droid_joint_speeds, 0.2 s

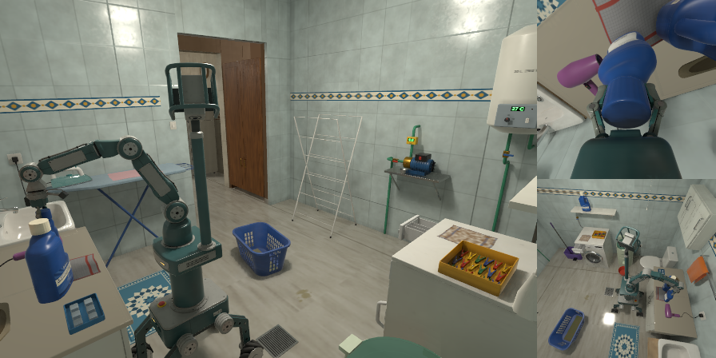R joints 10 20 86 0 74 14, 524 -92 1078, 0 0 -100, 41 91 0, 48. Base. Camera 516 1332 1553, -61 -74 -29, -76 65 -2

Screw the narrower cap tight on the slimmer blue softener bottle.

[0.01, 0.00, 0.00, 0.00, 0.00, 1.96, 0.43, 0.000, 0.000, 0.00]
